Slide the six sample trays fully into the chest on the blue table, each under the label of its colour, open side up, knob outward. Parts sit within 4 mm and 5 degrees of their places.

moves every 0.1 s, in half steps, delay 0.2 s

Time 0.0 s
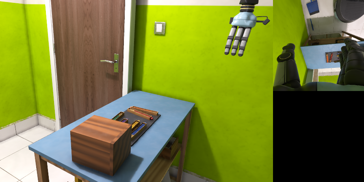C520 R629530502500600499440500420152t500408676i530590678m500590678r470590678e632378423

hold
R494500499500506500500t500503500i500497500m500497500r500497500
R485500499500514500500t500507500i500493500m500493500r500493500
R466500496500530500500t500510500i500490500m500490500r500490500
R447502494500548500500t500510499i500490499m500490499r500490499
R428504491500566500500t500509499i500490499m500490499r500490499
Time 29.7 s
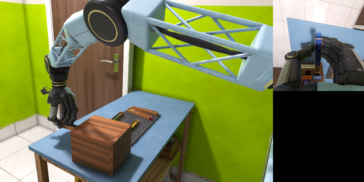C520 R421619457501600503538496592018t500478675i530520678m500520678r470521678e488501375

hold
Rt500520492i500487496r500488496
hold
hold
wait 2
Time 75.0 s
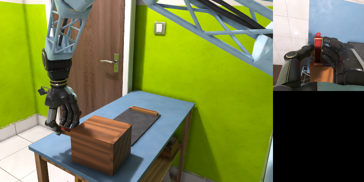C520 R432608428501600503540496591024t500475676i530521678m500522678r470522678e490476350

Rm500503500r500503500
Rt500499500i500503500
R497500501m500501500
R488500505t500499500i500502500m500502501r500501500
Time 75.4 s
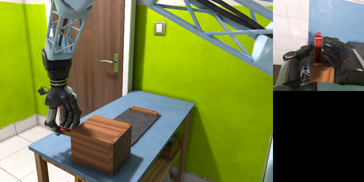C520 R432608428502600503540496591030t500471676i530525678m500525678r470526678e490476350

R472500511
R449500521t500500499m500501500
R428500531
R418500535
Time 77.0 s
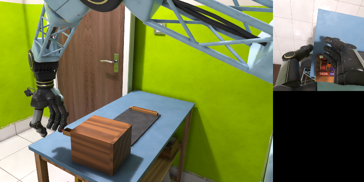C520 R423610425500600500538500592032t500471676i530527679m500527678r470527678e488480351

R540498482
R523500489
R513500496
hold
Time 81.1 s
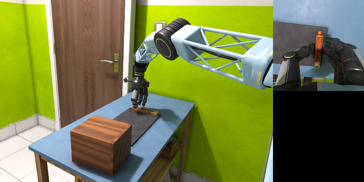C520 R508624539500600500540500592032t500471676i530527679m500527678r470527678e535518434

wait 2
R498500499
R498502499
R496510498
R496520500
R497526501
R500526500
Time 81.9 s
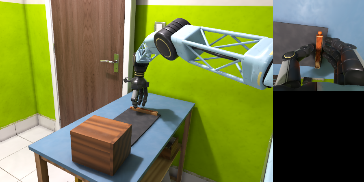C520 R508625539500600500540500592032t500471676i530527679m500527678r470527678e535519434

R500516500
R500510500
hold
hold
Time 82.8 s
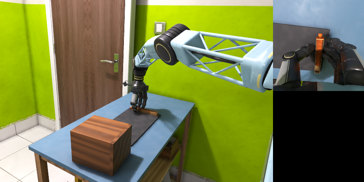C520 R507630539500600500540500592031t500472676i530525678m500526678r470526678e536522434

Rt500504500i500495500m500495500r500495500
Rt500499500i500495500m500495500r500494500
Rt500501500i500499500m500499500r500499500
Rt500509497i500497498m500497498r500496498
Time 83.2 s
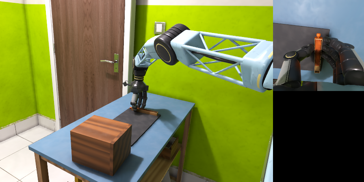C520 R507630539500600500540500592022t500475676i530520678m500520678r470521679e536522434

Rt500518493i500493497m500494497r500493497
Rt500523491i500490496m500490496r500489496
R500496500i500489496r500489496
R500484500t500520492m500489496
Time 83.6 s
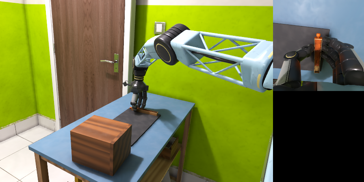C520 R507630539500600500540500592019t500477675i530519678m500519678r470519678e536522434

R498470499i500488496r500488496
R489456490
R477450479e471456474
R451460460501500498500e453454461
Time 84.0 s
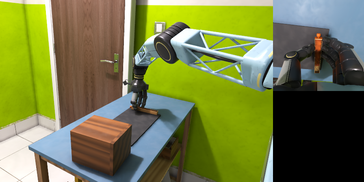C520 R507627539500600500540500592019t500477675i530519678m500519678r470519678e535518433

R429478442e443460453
R412492431e440470450
R405496430
R399498429
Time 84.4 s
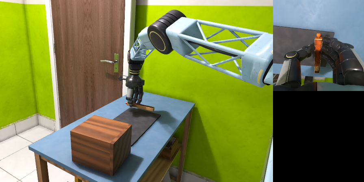C520 R496620530500600501540499592019t500477675i530519678m500519678r470519678e524509424

R399498429
R398498431501498498500
R398498431
R399500429
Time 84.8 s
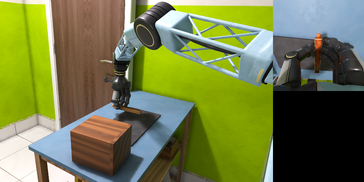C520 R476619515501600501540499592019t500477675i530519678m500519678r470519678e513507414

R399500429e455510451
R402498428e455512451
R400498427
R403498427502498501500
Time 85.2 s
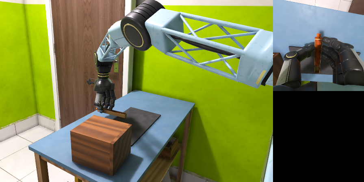C520 R455619501501600501540498592019t500477675i530519678m500519678r470519678e504508404

R403498425
R405498421
R409498419
R415500415
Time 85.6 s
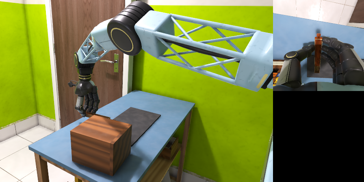C520 R435619486501600502539497592019t500477675i530519678m500519678r470519678e496511395

R421498409
R435498402500498500500e465492431
R453498402
R478498411
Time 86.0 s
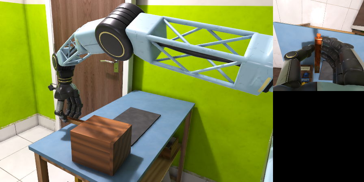C520 R418619467501600502539497592019t500477675i530519678m500519678r470519678e490511383

R497498425500500500500
R511498447
R513500464
R513500482
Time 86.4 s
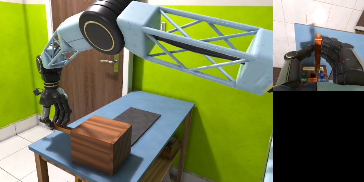C520 R414619450501600503538497592019t500477675i530519678m500519678r470519678e486503370

R512500490
R509498496501500498500
R503498499
hold
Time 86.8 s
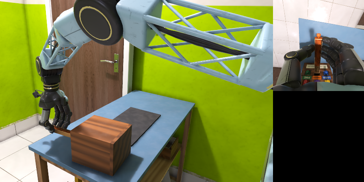C520 R417619446501600503538497592019t500477675i530519678m500519678r470519678e486499367

hold
hold
hold
hold
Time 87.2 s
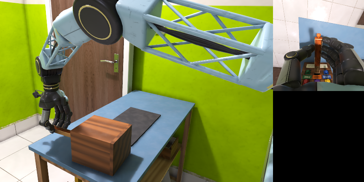C520 R417619446502600503538496592019t500477675i530519678m500519678r470519678e486500367

R505500498
R510500498
R515498496
R518498496500502500500
R514498494
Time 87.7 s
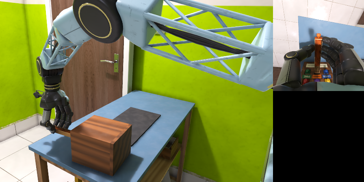C520 R419619446502600503538496592019t500477675i530519678m500519678r470519678e486498367

R509498496
hold
hold
hold
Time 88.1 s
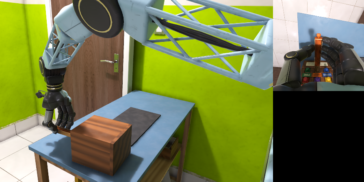C520 R421618445502600503539496592019t500477675i530519678m500519678r470519678e486496366

R509500496t500517494i500489496m500490497
R520500492t500516494i500490496m500491497r500489496
R537500485t500515495i500490497r500490496
R548500479i500491497m500492498
R554498478t500514495
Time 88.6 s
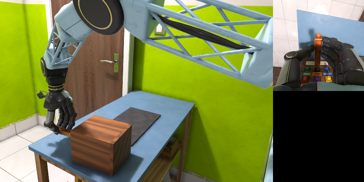C520 R425619444502600503539496592019t500477675i530519678m500519678r470519678e487492364

R554498478t500511497i500493498m500494499r500493498
R542500483t500504499i500498499m500498499r500498499e506472479
R529500488t500500499i500501500m500500499r500501500
R514500494t500500499m500501500
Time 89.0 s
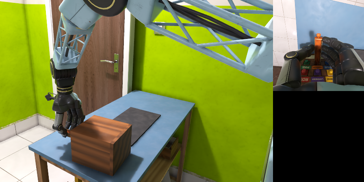C520 R435619439501600503539497592020t500476676i530519678m500519678r470519678e489484360

Rt500500499
Rt500499500i500501500m500501500r500501500
Rt500497500i500503500m500503500r500503500
hold
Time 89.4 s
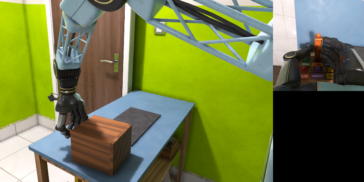C520 R437619439501600503539496592023t500474675i530521678m500521678r470521678e489483359

hold
Ri500503500m500502500r500502500
R499500502i500503500m500503500r500503500
R488500505t500499501i500503500
R471500512m500502500
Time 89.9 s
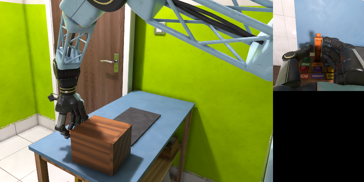C520 R437619439502600503539496592029t500472675i530525678m500524678r470524678e489483359

R446500522
R429502529
R421500532
R423502529
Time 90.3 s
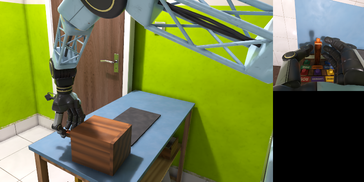C520 R429618442502600503539496592032t500471676i530527678m500527678r470526678e487491363

R436504511498500504500
R452508489496498504500
R475506474496498504500
R497506470
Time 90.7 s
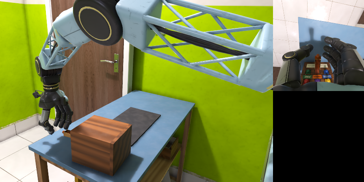C520 R415619446502600502539497592032t500471676i530527678m500527678r470527678e485503368

R523504471
R545500473499500502500
R558496473e506444470
R565496472e509444469
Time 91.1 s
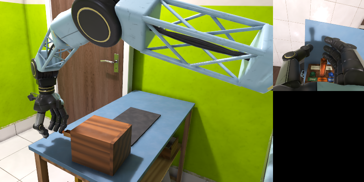C520 R415621440500600501538499592032t500471676i530527678m500527678r470527678e486497364

R568498471e511446474
R565498472e513448478
R554496478e511460483
R539498484
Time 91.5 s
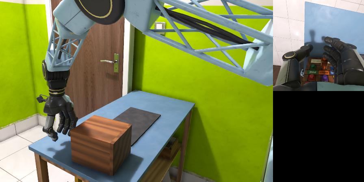C520 R429620434499600500538500592032t500471676i530527678m500527678r470527678e488485359

R525500490
R513500496
hold
hold
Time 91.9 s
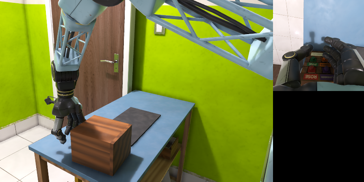C520 R436620431500600500538500592032t500471676i530527678m500527678r470527678e490480357

R492500503
R483498507t500499500i500501500m500501500r500501500
R465496516t500496500i500505500m500505500r500505500
R452492525t500492500i500508500m500508500r500508500
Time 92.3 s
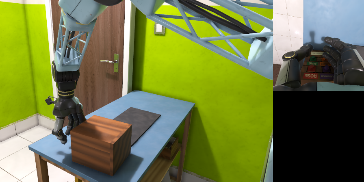C520 R435620432500600500538500592032t500471676i530527678m500527678r470527678e489482357

R444478532t500490500i500510500m500510500r500510500
R445466535t500488500i500511500m500511500r500511500
R453456537t500488500i500511500m500511500r500511500
R463456533t500488500i500511500m500511500r500511500
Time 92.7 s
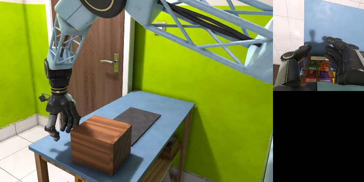C520 R425617437500600500538500592049t500463676i530536678m500536678r470535679e488488361

R475460528
R484466519
R493478510
R498488504
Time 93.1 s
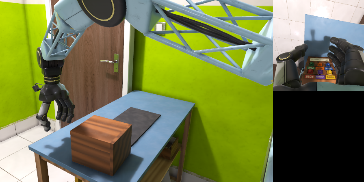C520 R418608443500600500538500592073t500451676i530547678m500547678r470547679e488490366

R501494503
hold
hold
hold
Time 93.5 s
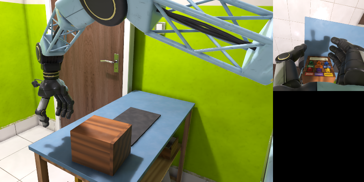C520 R418606444500600500538500592075t500450676i530548678m500548678r470548679e489490366

hold
hold
hold
hold
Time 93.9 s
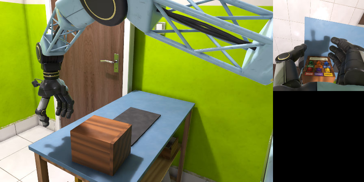C520 R418606444500600500538500592075t500450676i530548678m500548678r470548679e489490366

hold
hold
hold
hold
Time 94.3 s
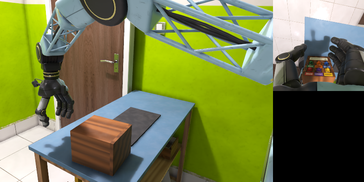C520 R418606444500600500538500592075t500450676i530548678m500548678r470548679e489490366

done
